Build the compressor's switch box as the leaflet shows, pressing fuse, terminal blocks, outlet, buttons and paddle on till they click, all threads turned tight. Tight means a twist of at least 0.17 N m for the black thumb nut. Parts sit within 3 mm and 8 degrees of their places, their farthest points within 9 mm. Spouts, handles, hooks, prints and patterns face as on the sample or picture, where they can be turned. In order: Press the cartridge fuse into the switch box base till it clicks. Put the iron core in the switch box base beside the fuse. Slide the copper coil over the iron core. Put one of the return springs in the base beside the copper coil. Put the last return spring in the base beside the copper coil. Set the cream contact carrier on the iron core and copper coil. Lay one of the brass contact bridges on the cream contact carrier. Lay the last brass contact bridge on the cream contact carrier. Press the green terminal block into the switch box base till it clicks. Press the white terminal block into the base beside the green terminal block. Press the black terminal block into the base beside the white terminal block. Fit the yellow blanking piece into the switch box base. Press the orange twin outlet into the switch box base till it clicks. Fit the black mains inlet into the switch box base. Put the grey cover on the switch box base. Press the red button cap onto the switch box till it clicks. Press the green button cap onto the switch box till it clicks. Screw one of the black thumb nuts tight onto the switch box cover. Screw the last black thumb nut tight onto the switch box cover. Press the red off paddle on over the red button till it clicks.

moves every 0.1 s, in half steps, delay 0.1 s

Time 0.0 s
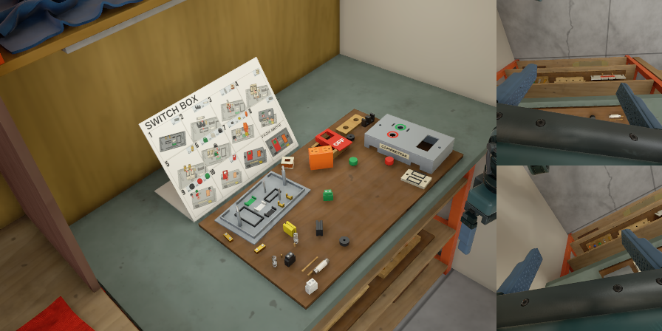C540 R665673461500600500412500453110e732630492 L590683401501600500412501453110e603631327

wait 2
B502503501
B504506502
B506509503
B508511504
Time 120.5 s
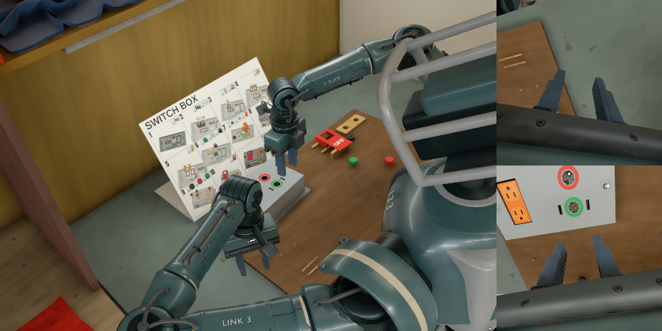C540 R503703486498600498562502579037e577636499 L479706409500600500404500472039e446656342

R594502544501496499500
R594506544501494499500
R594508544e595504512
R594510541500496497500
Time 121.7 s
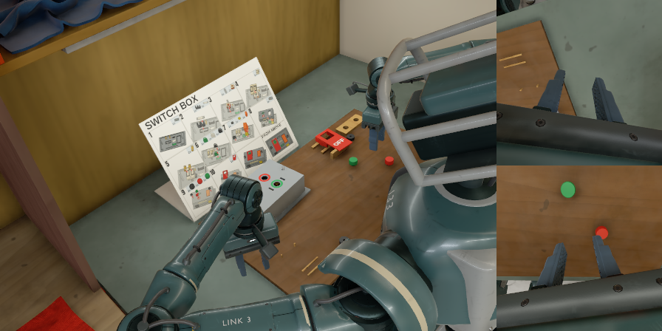C540 R566715515500600500554500584037e641651500 L479706409500600500404500472039e446656342

R533546515501498499500
R517538508
R506524503
hold
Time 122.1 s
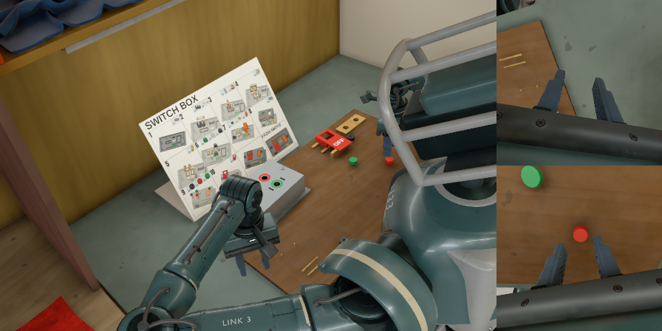C540 R573724518501600500553499585037e644653499 L479706409500600500404500472039e446656342

hold
hold
R499500501
R499504501e500492500
R500518500
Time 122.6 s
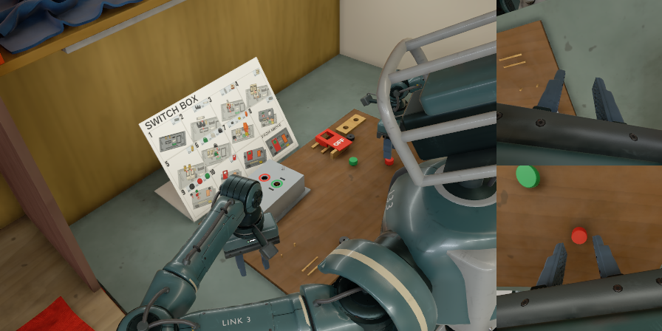C540 R573725518501600501553499585037e643654499 L479706409500600500404500472039e446656342

R500534500
R500538500e496516504
R500534500
R500520500
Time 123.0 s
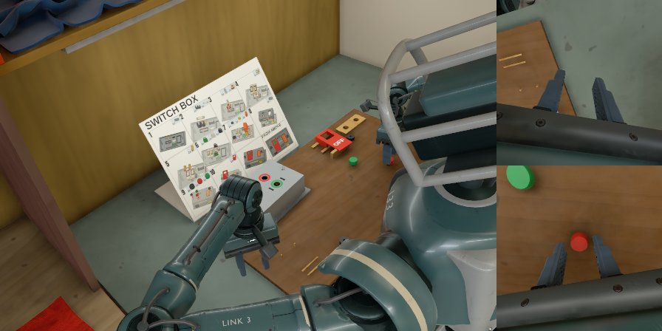C540 R573731518501600501553499585037e642655500 L479706409500600500404500472039e446656342

hold
hold
hold
R500498500500500500479
hold
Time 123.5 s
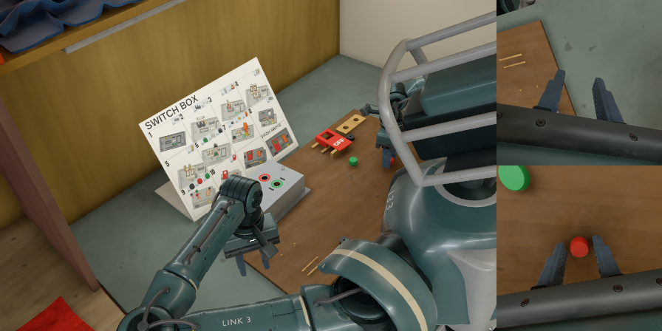C540 R573734518501600501553499585037e641656500 L479706409500600500404500472039e446656342

R500500500
hold
hold
hold
R497488500
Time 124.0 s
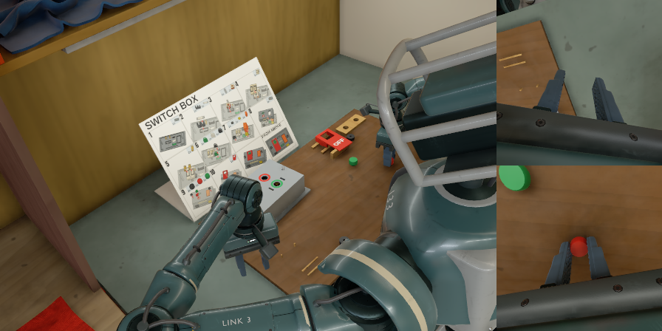C540 R573733518501600501553499585022e642655500 L479706409500600500404500472039e446656342

R493468499500500500490
R473448493
R448436488500498500500
R425438483
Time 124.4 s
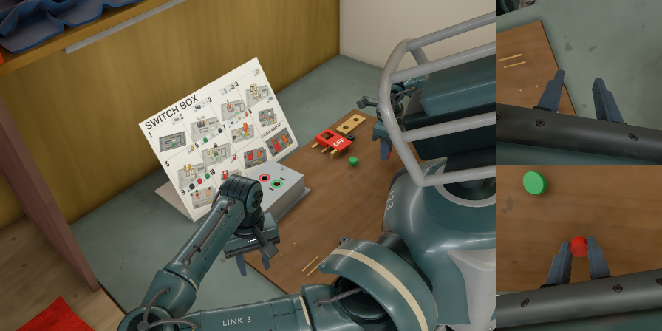C540 R567723517501600501552499585022e638653502 L479706409500600500404500472039e446656342

R411448480500498500500
R402456477500496500500e408462522
R399466477
R396472477499496501500
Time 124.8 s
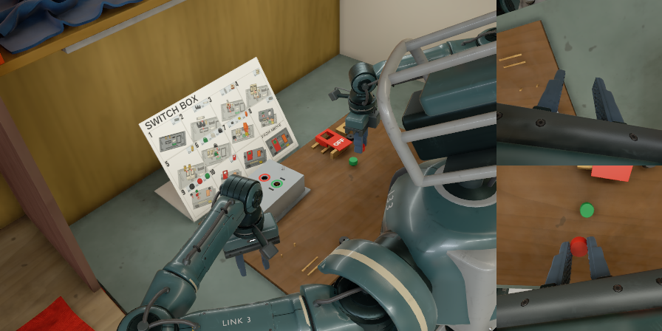C540 R548714512501600501550499586022e624647506 L479706409500600500404500472039e446656342

R398480476
R396484474501498501500
R394488474501496501500
R395490476
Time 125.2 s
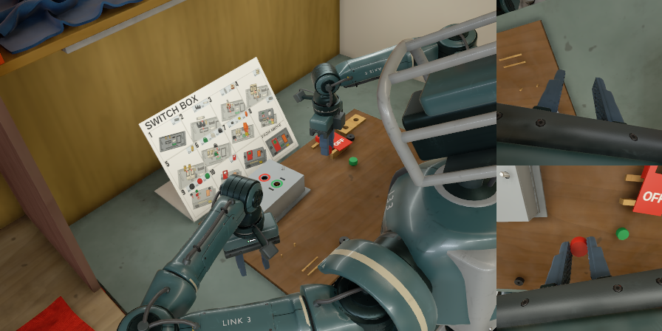C540 R525709507501600500548499587022e602643507 L479706409500600500404500472039e446656342

R395496476500496500500e394494474
R395502476e395502467
R395506476501496501500
R406514479
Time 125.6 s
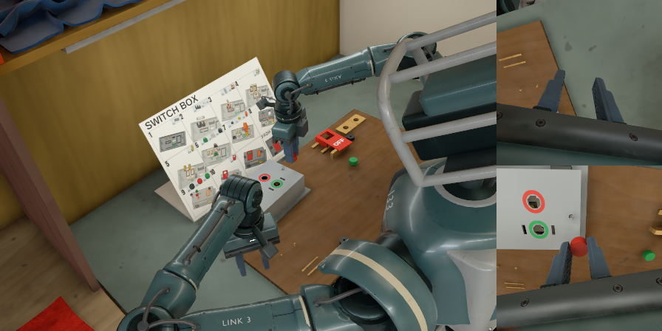C540 R501709501501600500546500589022e578643502 L479706409500600500404500472039e446656342

R419522483500498500500
R442526488
R466528495
R486522500500498503500
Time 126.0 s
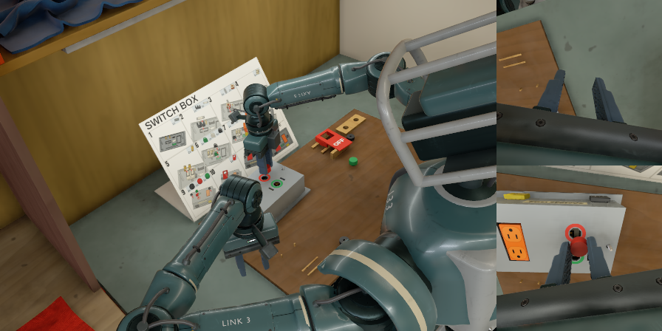C540 R486714497502600500545500589022e560648493 L479706409500600500404500472039e446656342

hold
R500502500
hold
R500500500
R500502500
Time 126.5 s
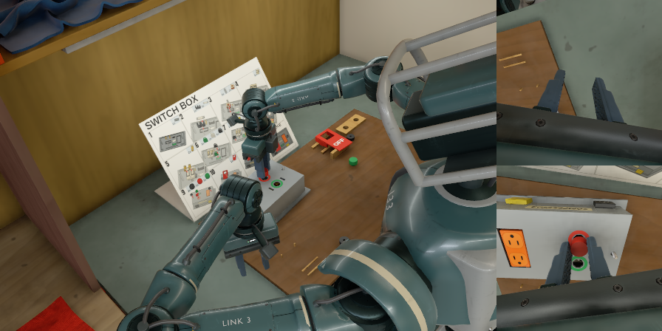C540 R485716497500600500544500590022e558650492 L479706409500600500404500472039e446656342

R501508499501502499500
R501516499
R501520499
R501524501
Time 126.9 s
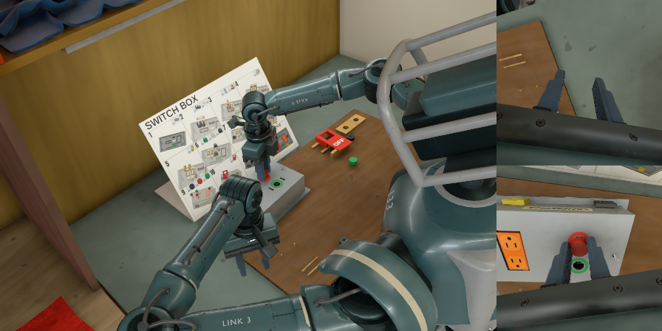C540 R485718497501600500545499589022e558651492 L479706409500600500404500472039e446656342

R500526500
R500538500
R500550500
R501554499499500499500
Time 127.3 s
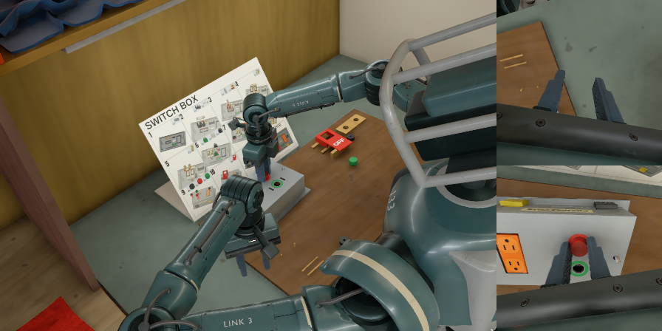C540 R485719497500600501545499589022e558652492 L479706409500600500404500472039e446656342

hold
R500546500
R500534500
R500522500
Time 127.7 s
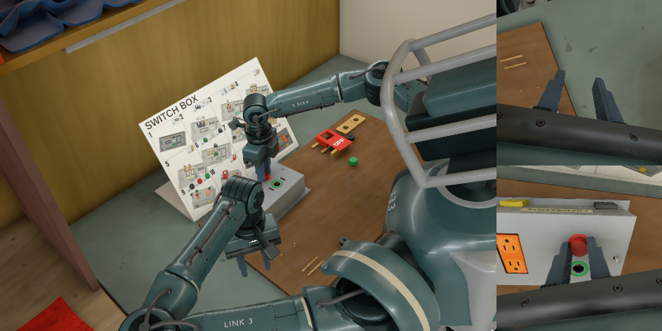C540 R485719497500600501545499589022e558652492 L479706409500600500404500472039e446656342

R500510500
R500504500
hold
hold
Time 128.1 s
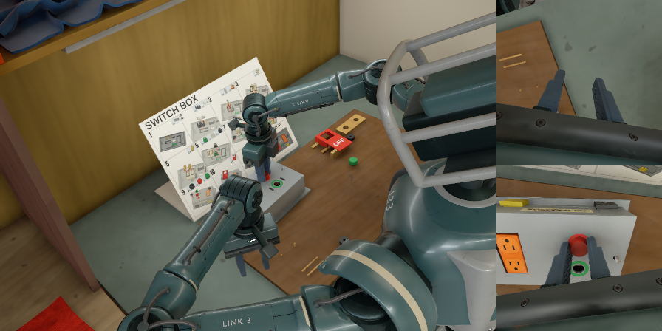C540 R485719497501600500545499589022e558652492 L479706409500600500404500472039e446656342

R500500500 L500500500
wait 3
R500500500500500500513
hold
hold
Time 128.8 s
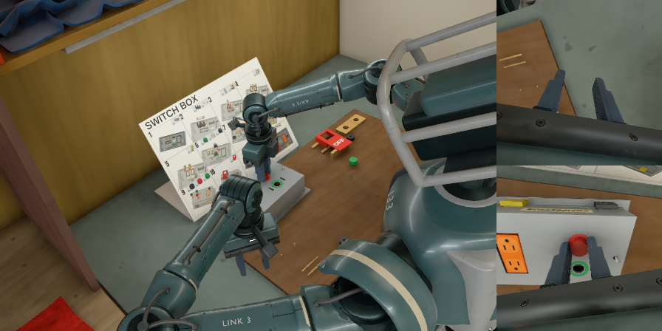C540 R485719497501600500545500589028e558652492 L479706409500600500404500472039e446656342

hold
hold
R500486500
R503470500
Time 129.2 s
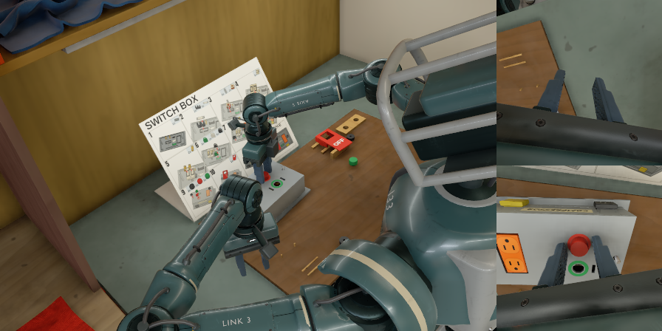C540 R485719497501600500545499589035e558652492 L479706409500600500404500472039e447656342

R518468507500498500500
R537474514500496500500
R561480523500496500500
R582488530499494499500
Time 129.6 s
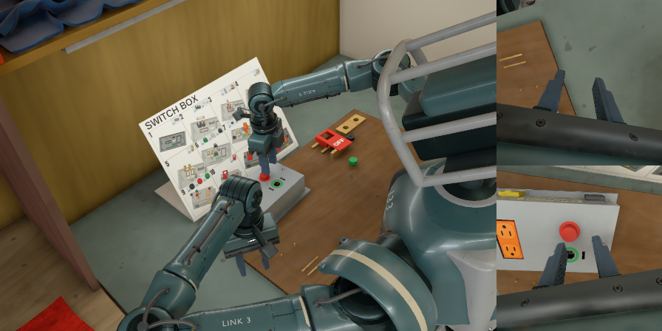C540 R490712499500600500543499590035e563648495 L479706409500600500404500472039e446656342

R594496536499492499500
R595502537500492500500
R594504536500492500500
R595508534499492499500
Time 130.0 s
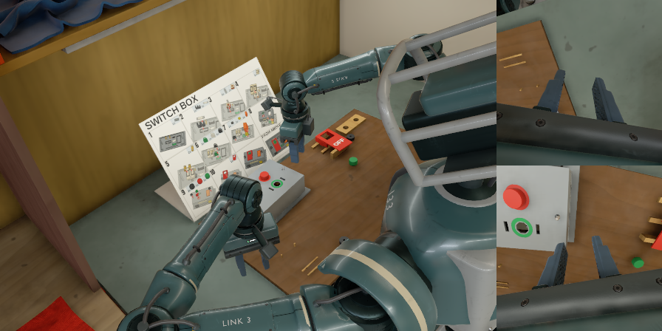C540 R511711507500600501538499592035e582645504 L479706409500600500404500472039e446656342

R595514534499494499500
R592516534500494500500
R590522534500492500500e585508505
R587526534500492500500e576506499
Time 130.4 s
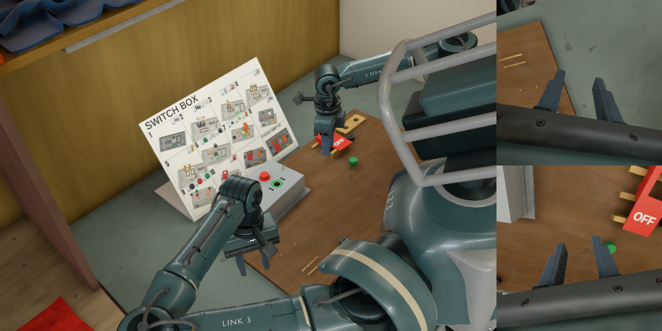C540 R532714515500600501533500594035e603647508 L479706409500600500404500472039e446656342

R575532529e564516498
R558536520501496499500e551520497
R536536512e527516498
R518530507
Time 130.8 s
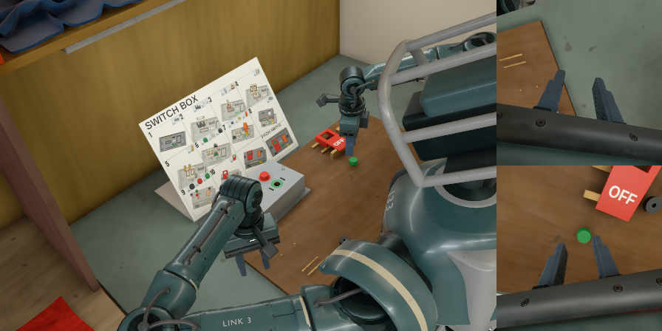C540 R547722520500600501529499596035e618650507 L479706409500600500404500472039e447656342

R506518503
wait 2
R500500500
hold
R500506500
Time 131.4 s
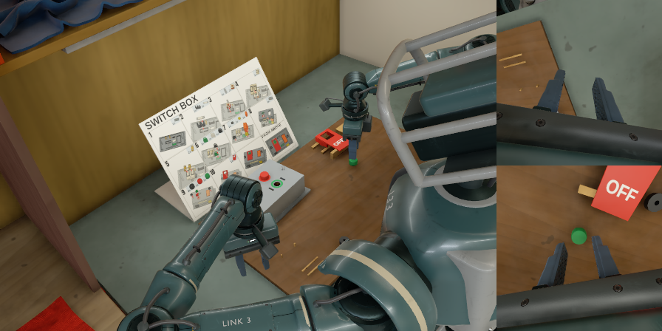C540 R548725521501600501529499596035e619652507 L479706409500600500404500472039e446656342

R500524500
R500538500
R500540500
R500530500
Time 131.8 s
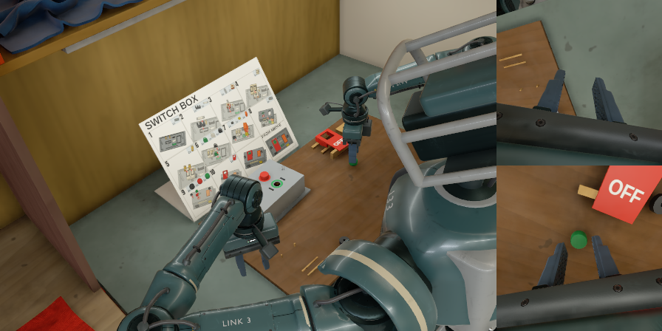C540 R548730521501600501529499596035e619653508 L479706409500600500404500472039e446656342

R500514500
hold
hold
R500500500499500501481
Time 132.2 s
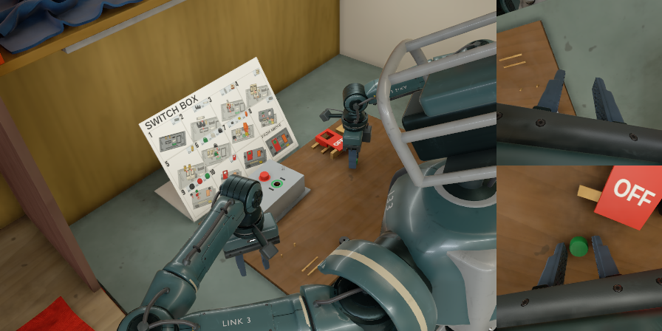C540 R548734521501600501529499596035e618655508 L479706409500600500404500472039e446656342

hold
hold
hold
hold
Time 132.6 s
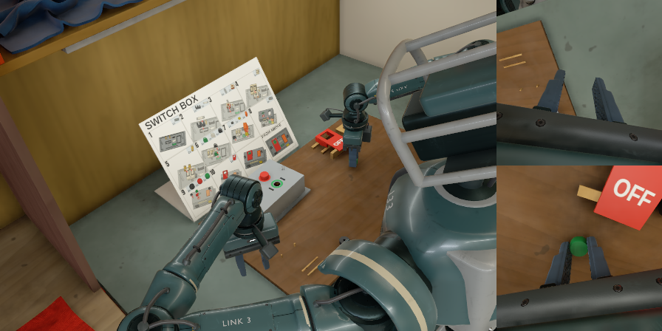C540 R548734521500600501529499596022e618655508 L479706409500600500404500472039e446656342

hold
R499492499
R493474496501500499490
R481456490501498499500
R460444478
R440444467499498499500e451470502
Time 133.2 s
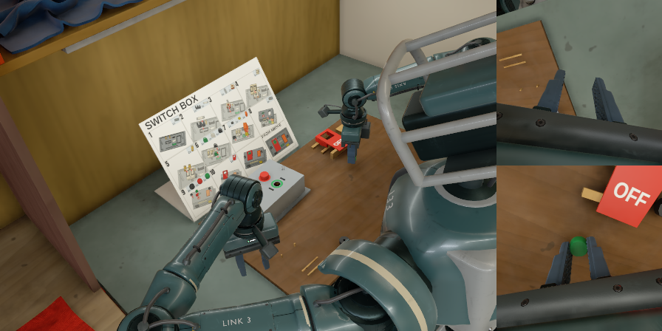C540 R546728520500600501529499596022e617653508 L479706409500600500404500472039e446656342

R426450458499496499500e432470501
R417460456500496500500e426478498
R415470453500496500500e422484494
R413476452499496501500e418488490
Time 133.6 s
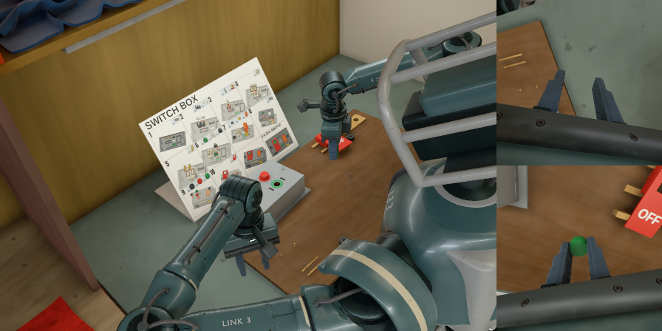C540 R531717511501600501526499596022e604647508 L479706409500600500404500472039e446656342

R413482452499496501500e415492484
R413488452500496500500
R413492452501494501500
R416498454
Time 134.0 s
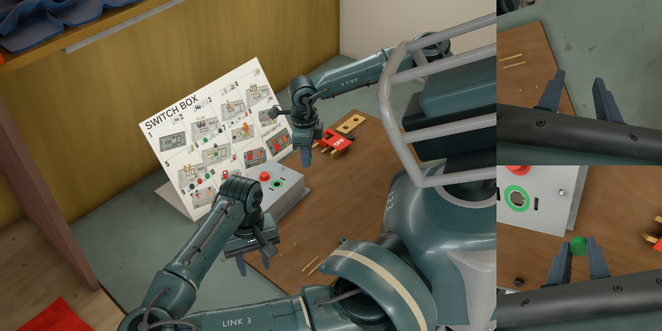C540 R511713500501600500523500597022e584645504 L479706409500600500404500472039e446656342

R430504463500496500500
R446510470
R466516481
R481516490
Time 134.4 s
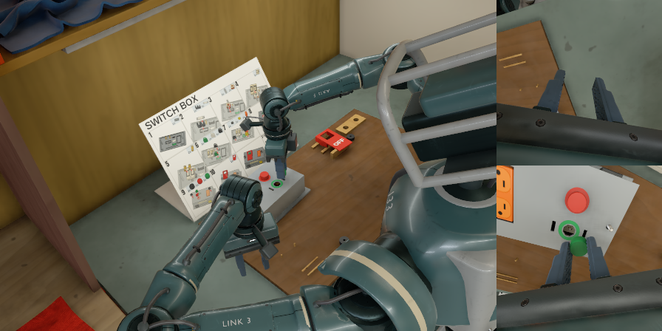C540 R495714492501600500520500598022e569647498 L479706409500600500404500472039e446656342

R491508497
hold
hold
R501502499
R501504499
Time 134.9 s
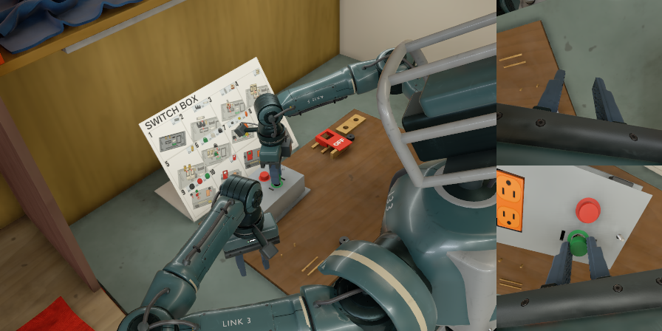C540 R493716490501600500520500598022e566649497 L479706409500600500404500472039e446656342

R500506500
R500508500
R499514499
R500522500
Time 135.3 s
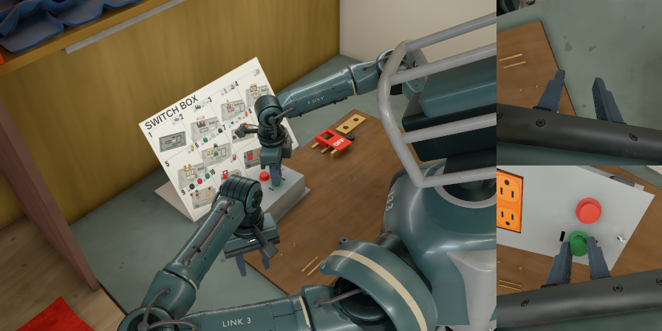C540 R493717490501600500520500598022e566650497 L479706409500600500404500472039e446656342

R500526500
R500528500
R500540500500500500500
R503550500
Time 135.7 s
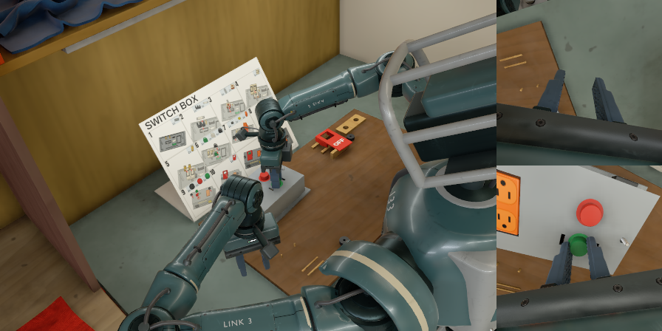C540 R493719490500600501520499598022e566650497 L479706409500600500404500472039e447656342

R500550500
hold
R500538500
R500524500
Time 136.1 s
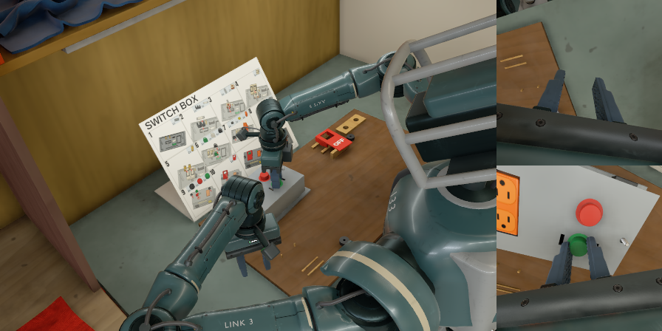C540 R493719490499600501521499598022e566651497 L479706409500600500404500472039e447656342

R500512500
R500504500
R500500500
hold
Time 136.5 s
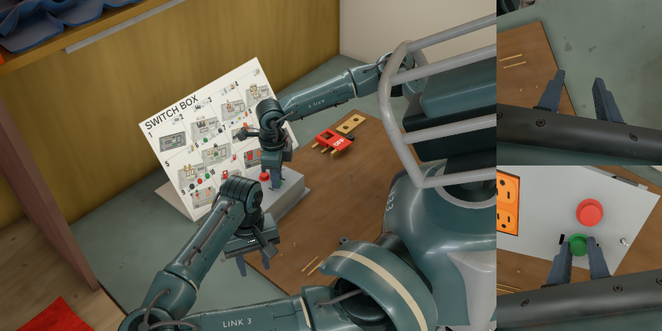C540 R493719490500600500520500598022e566651497 L479706409500600500404500472039e446657342

hold
R500500500499500499510
hold
hold
hold
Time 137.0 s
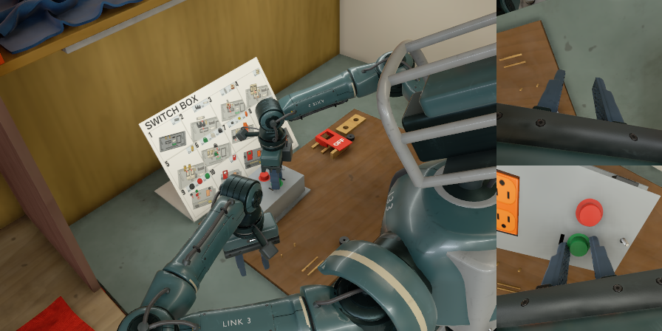C540 R493719490500600500520500598032e566651497 L479706409500600500404500472039e446656342

R500490500
R501470501
R513456513501492501500
R530456529500478500500
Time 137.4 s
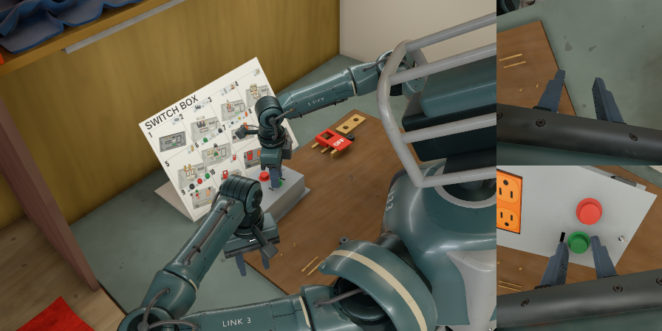C540 R493716490500600500520500598032e566649497 L479706409500600500404500472039e446656342

R544466546500466500500e547478521
R554476559500458500500
R560484564500456500500
R563492564500454500500
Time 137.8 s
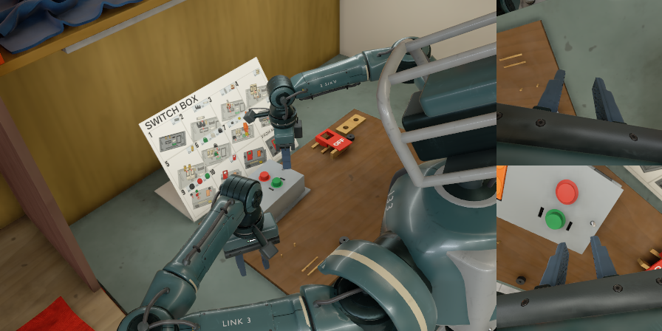C540 R504708501500600500492500600032e580645503 L479706409500600500404500472039e446656342

R563496564501452499500
R563500564500452497500
R562504566499454499500
R563508567500454500500
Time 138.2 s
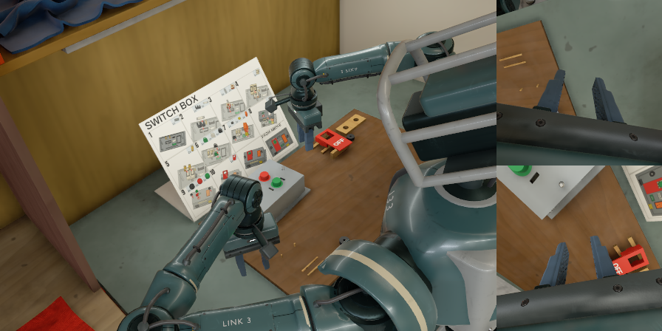C540 R516707514500600500462500592032e590646506 L479706409500600500404500472039e447656342

R563510564500452500500
R563514564500452500500
R560518564500454500500e545506502
R562522566500454500500
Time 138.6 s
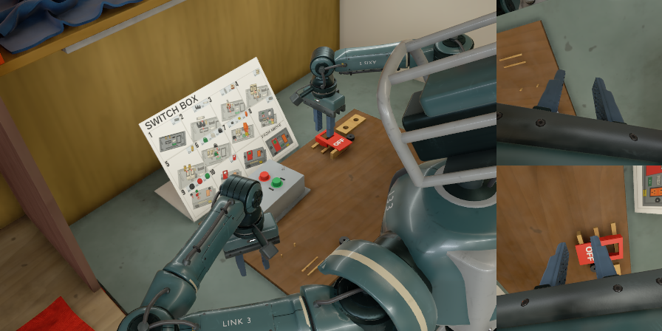C540 R532710530500600500429500570032e605649508 L479706409500600500404500472039e447656342

R562526563501454499500
R560534561501454499500
R550542555500460500500
R542546543500468500500
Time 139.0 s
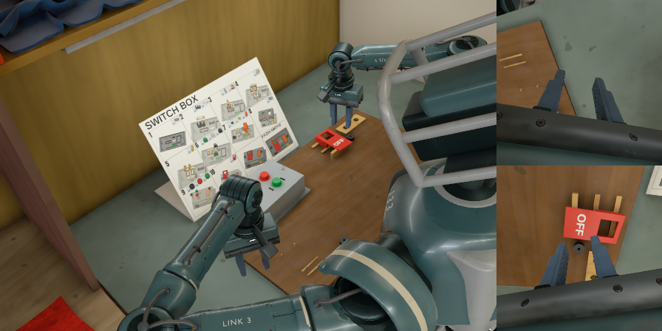C540 R544715542501600500411500545032e610652508 L479706409500600500404500472039e447656342

R526544528500480500500
R514538514500490500500
R506526506
hold
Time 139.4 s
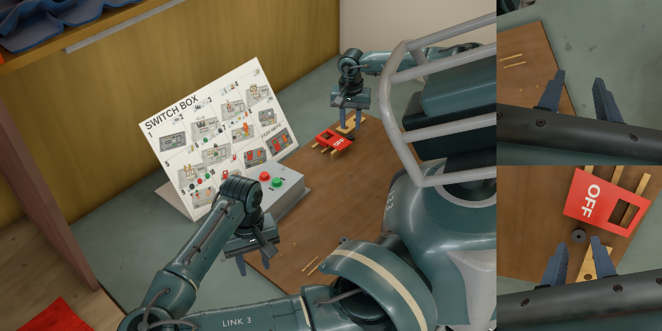C540 R551725549500600499404501530032e612657509 L479706409500600500404500472039e446656342

hold
hold
R500500500500498500500
R500504500
R500520500
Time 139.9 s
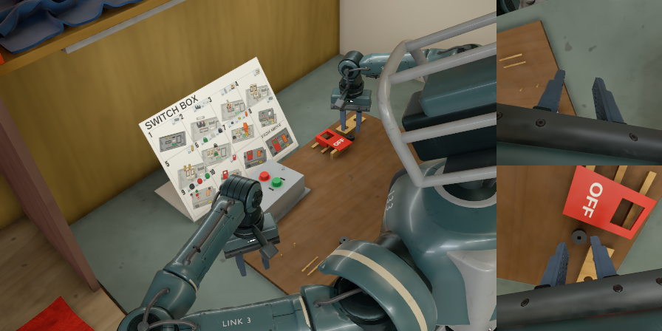C540 R551726549500600500404501529032e612657509 L479706409500600500404500472039e446656342

R500536500
R500538500501500501500
R500532500
R500520500
